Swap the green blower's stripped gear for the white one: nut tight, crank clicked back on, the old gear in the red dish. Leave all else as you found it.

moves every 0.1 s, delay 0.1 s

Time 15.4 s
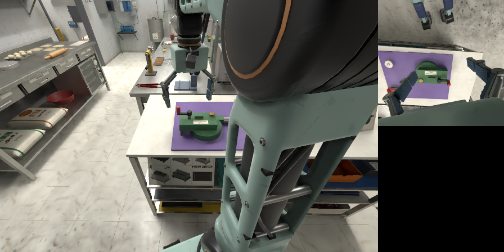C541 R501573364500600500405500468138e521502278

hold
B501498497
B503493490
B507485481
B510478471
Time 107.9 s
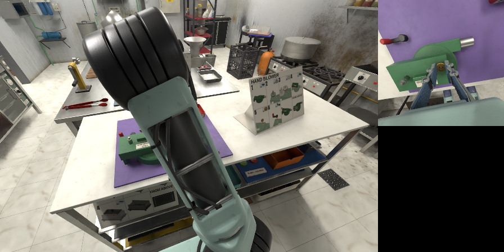C541 R465617376500600500594500535023e488516297

R499501500500500500500
hold
hold
R499501500500499500512
hold
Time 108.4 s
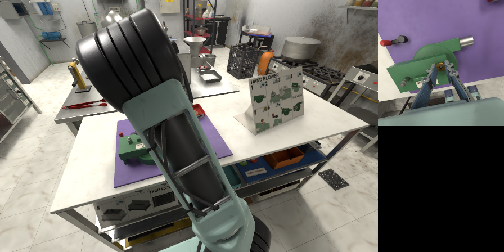C541 R464617376500600500594500534023e486516296

hold
hold
R501499500500495500500
R501499500500475500500
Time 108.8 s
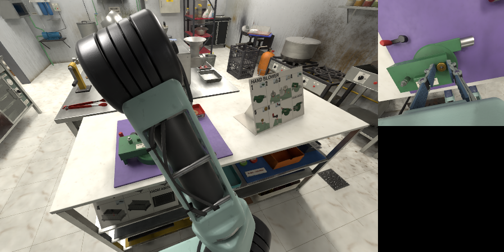C541 R464618376500600500594500534035e486516296

R500500500500455500500
R500500500500446500500
R500500501501446499500
R500499501501446500500
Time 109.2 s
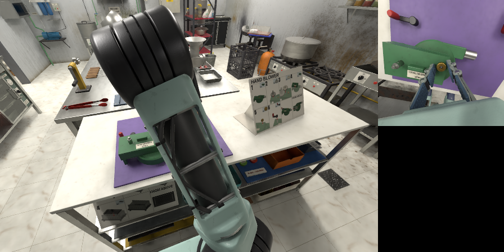C541 R464617376500600500561500580035e490515298

R500500500500445500500
R501500500500446499500
R500500500500446499500
R500499500500445500500
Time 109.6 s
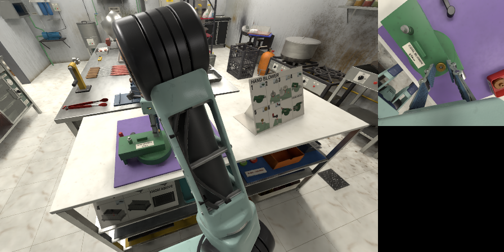C541 R464617376500600500483500598035e494514300

R500500500500445500500
R500500500500446500500
R500500500500446500500
R500500500500446500500
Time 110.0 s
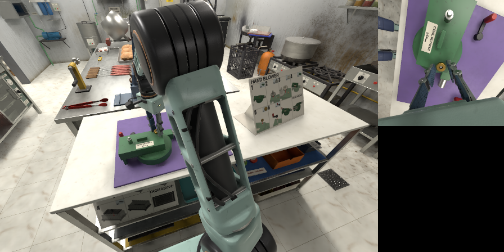C541 R464617376500600500415500553035e499513302

R500500500500446499500
R500500500500445499500
R500500500500445500500
R501500500500446500500
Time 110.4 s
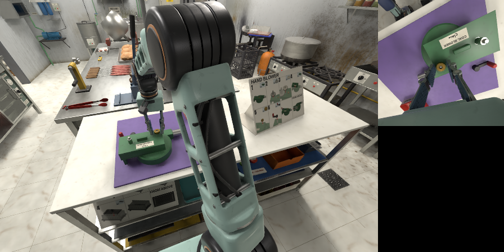C541 R464617376500600500403500474035e502513304

R500500500500445499500
R500500500500445499500
R500500500500446500500
R500500500500446500500
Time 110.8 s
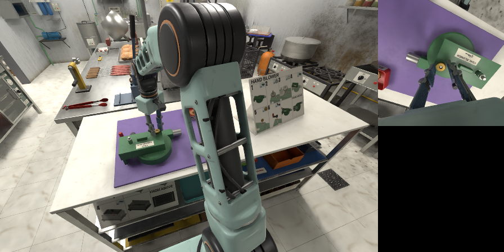C541 R464617376500600500455500411035e506513305

R500500500500446500500
R500500500500446499500e504501503
R501500500500446499500
R500500500500445500500
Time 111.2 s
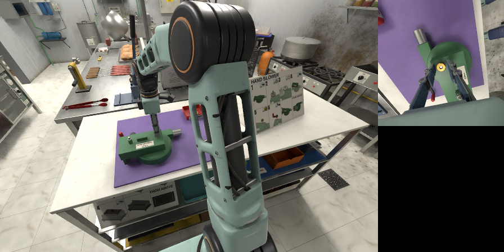C541 R464617376500600500534500406035e509513307

R501500500500445500500
R500500500500446500500
R499500500500446499500
R500500500500445499500
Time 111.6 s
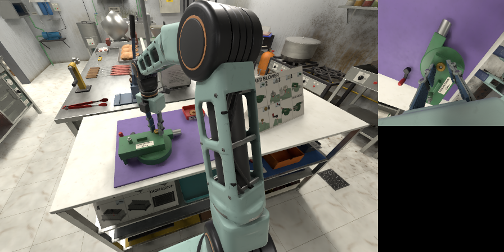C541 R464617376500600500592500462035e512514309

R500500500500449500500
R501500500500462500500
R500500500500473500500
R499501500500478500500
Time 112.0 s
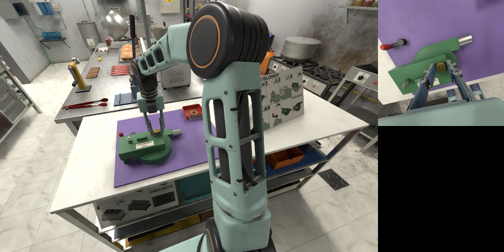C541 R464617376500600500594500533035e516514311

R500501500500479500500e510503508
R500501500499480500500e522509517
R501500500500488500500e521509515
R501499501500496500500
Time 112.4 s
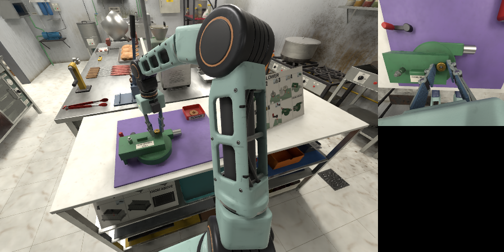C541 R464617376500600500579500562035e521516316

hold
hold
R500501500500500500465
hold
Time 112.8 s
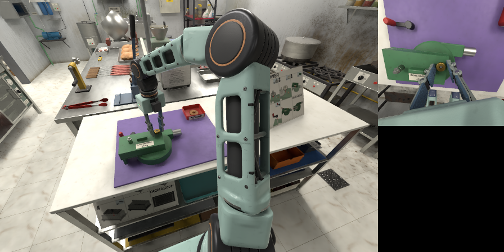C541 R464617376500600500576500565035e523517317

hold
hold
hold
hold
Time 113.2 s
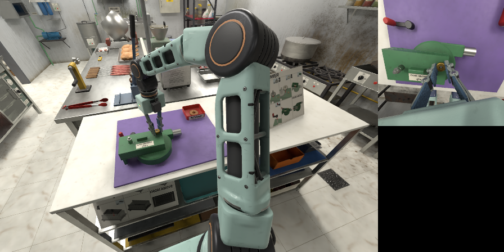C541 R464617376500600500576500565022e523517317

R500500500500503500500
R500500500500521500500
R500500500500542500500
R500500500500552500500
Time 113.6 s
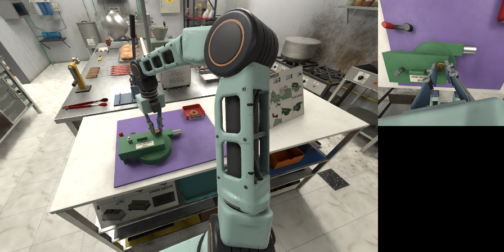C541 R464617376500600500584500554022e522517317

R500499500500554500500
R500499500501554500500
R500499500501555501500
R500499500500555501500
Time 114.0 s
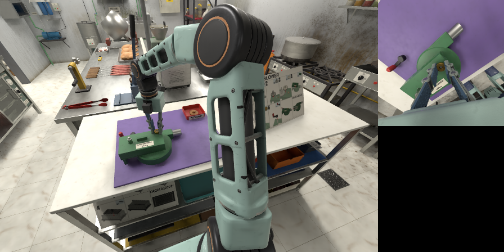C541 R464617376500600500597500476022e518515313

R500499500500555500500
R500499500500554500500
R500499500500554501500
R500499500500555501500
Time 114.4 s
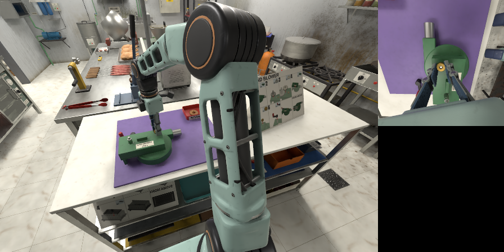C541 R464617376500600500548500412022e514514310

R500499500500555500500
R500499500501555500500
R500499500501554500500
R500499500500555500500
